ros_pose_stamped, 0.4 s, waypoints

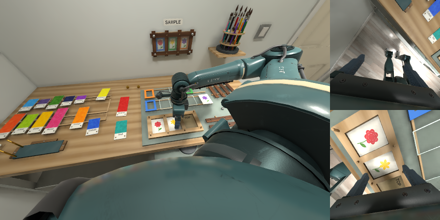R 317 -316 914, 0 0 -100, 76 -65 0, 94. L 331 252 1129, 0 0 -100, 0 -100 0, 110. Base. Head -40 48. Camera 90 -50 1356, 51 -43 -74, -64 -77 0
right_pose: {position: {x: 0.3174, y: -0.3157, z: 0.9137}, orientation: {x: 0.909, y: 0.418, z: -0.001, w: 0.002}}
right_gripper: {position: 0.0943}
left_pose: {position: {x: 0.3315, y: 0.2516, z: 1.1289}, orientation: {x: 1.000, y: 0.001, z: 0.000, w: 0.001}}
left_gripper: {position: 0.1100}
base: {forward: 0.0000, left: 0.0000, turn_left: 0.000}
head: {pan: -0.698, tilt: 0.836}

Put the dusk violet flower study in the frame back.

right_pose: {position: {x: 0.3208, y: -0.4099, z: 0.9225}, orientation: {x: 0.980, y: 0.201, z: -0.001, w: -0.001}}
right_gripper: {position: 0.0783}
left_pose: {position: {x: 0.3316, y: 0.2511, z: 1.1288}, orientation: {x: 1.000, y: 0.001, z: 0.000, w: 0.000}}
base: {forward: -0.0002, left: -0.0001, turn_left: 0.000}
head: {pan: -0.695, tilt: 0.835}
